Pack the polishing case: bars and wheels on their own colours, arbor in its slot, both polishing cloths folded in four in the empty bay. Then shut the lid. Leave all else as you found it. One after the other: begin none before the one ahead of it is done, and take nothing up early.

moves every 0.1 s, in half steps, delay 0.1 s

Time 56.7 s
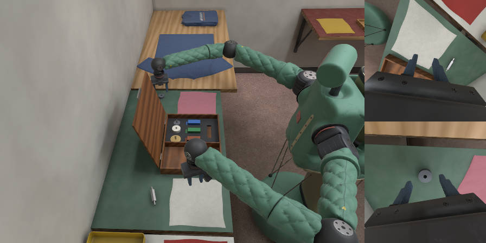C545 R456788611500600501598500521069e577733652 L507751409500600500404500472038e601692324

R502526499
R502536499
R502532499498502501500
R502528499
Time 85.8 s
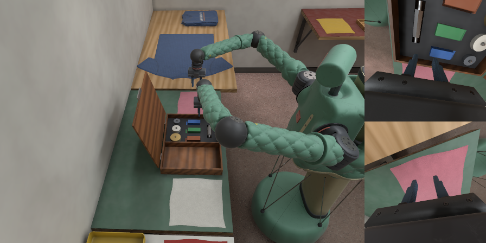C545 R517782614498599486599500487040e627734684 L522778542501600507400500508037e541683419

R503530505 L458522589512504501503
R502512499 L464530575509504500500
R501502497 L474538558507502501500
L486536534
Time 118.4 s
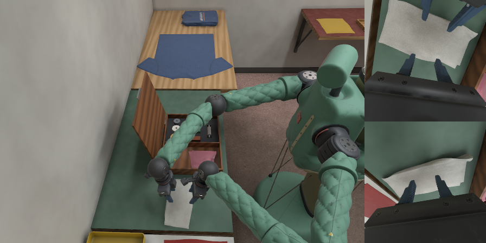C545 R480789415521598498510500599050e540739521 L502789413467594499499500600050e599720317

R504498498500490500500
hold
hold
hold
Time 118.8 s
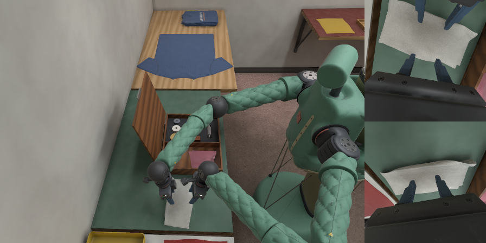C545 R480789413522598500500500600050e541739518 L502788413467594499499500600050e599720317

hold
hold
L503498501
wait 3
R500506500500504500500
R499516498500510500500 L503498501
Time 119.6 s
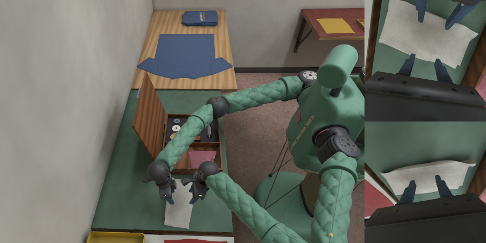C545 R480789413522598500500500600050e541739518 L502789413467594499499500600050e600720317

R499524498500514500500 L499512498
R499526498500514500500 L497528495
R499522498500510500500 L497532495
R500516500 L500526496
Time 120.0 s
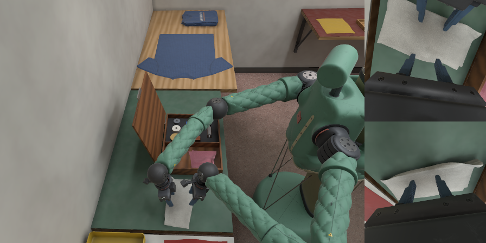C545 R479794413522598498508500600050e542741517 L501792412467594499499500600050e599722317

R503512501498502501500 L502520499
R504512503498502501492 L503516501500500500491
R504506503500500500500 L501508502
R501502502500498500490 L501502502500502500483
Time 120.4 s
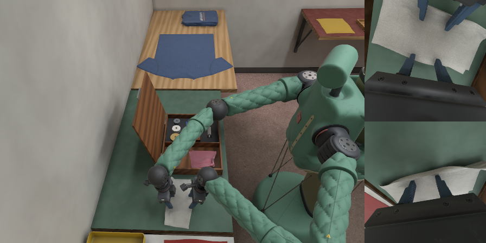C545 R479797412522598497511500599049e542743517 L501797412467594499499500600050e599724317

R503502501500496500490
R503502501500496500490 L502502499500502500490
R503502501500496500490 L502502499500504500500
R503502501500498500490 L503502501500504500490
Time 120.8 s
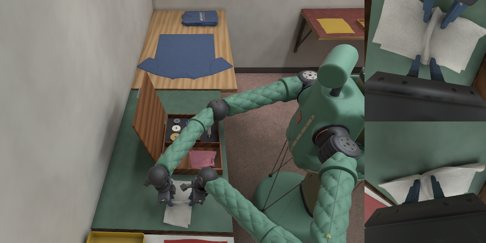C545 R479797412522598498509500600029e542743516 L501797412466594500500499600024e599724316

R503502501500498500492 L503502501499504498490
R504502503500496500490 L503502501499502498494
R504502503 L503502501497502499500
R504502503500496500495 L503502501498504501494
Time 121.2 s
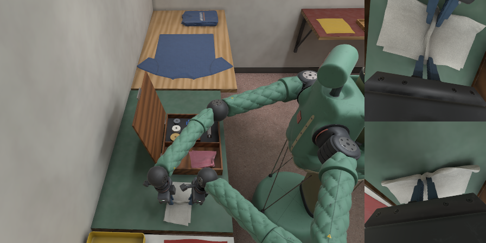C545 R479797412522598499507500600011e542743516 L501797412467594502502499600011e600724316

R503502501500496500495 L503502501500504500494
R503502501500496500495 L503502501500502500495
L503502501499502498495
L503502501499502498495
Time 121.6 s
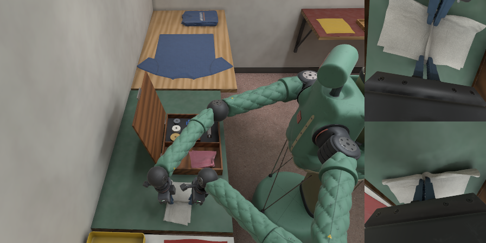C545 R478797412522598499504500600003e542743515 L501797412466594502504500600010e600724316

hold
hold
R504502503500500500490
hold
